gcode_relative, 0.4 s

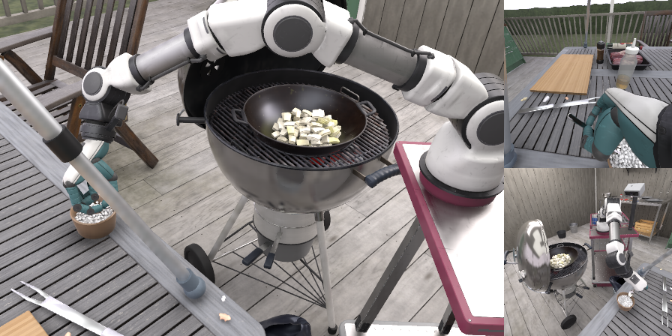R 997 37 858, -44 33 -84, 79 59 -17, 0, tips 18 37 106, 19 52 108, 7 44 69, -10 41 62. Camera 738 741 1508, -2 -80 -60, -100 -1 5

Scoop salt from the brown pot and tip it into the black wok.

G91 G1 X4.5 Y-6.5 Z-21.9
